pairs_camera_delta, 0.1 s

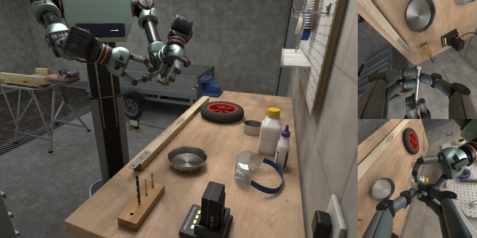R -101 -149 790, 78 28 56, 46 -86 -20, 1, tips 0 -10 145, 12 9 146, -12 6 146. L -47 -124 831, -24 95 -18, 60 0 -80, 0, tips 0 11 129, 12 -7 130, -12 -7 130. Camera 1390, 0 -92 -38

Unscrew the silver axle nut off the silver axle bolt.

R: position x=-1 y=+0 z=+0 rotation rx=-22.3 ry=-8.3 rz=-16.4 grip=-1 thumb thumb_x=+0 thumb_y=+10 thumb_z=-4 index index_x=+0 index_y=-9 index_z=-3 middle middle_x=+0 middle_y=-6 middle_z=-2 | L: position x=+0 y=+0 z=+0 rotation rx=+0.0 ry=+0.0 rz=-0.1 grip=-1 thumb thumb_x=+0 thumb_y=-14 thumb_z=-10 index index_x=+0 index_y=+12 index_z=-8 middle middle_x=+0 middle_y=+12 middle_z=-7
